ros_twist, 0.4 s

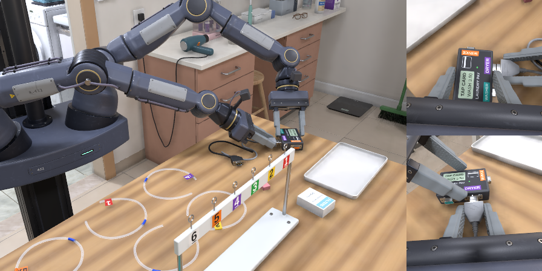R 521 470 20, 55 65 -53, 77 -64 0, 30. L 543 534 35, 49 -41 -77, -64 -77 0, 59. Camera 1187 -345 605, -67 57 -48, 65 76 0

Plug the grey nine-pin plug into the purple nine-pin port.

right_twist: {linear: {x: 0.015, y: 0.020, z: 0.000}, angular: {x: 0.00, y: 0.00, z: 0.00}}
right_gripper: {position: 0.000}
left_twist: {linear: {x: -0.007, y: -0.010, z: 0.001}, angular: {x: 0.00, y: 0.00, z: -0.03}}
left_gripper: {position: 0.049}
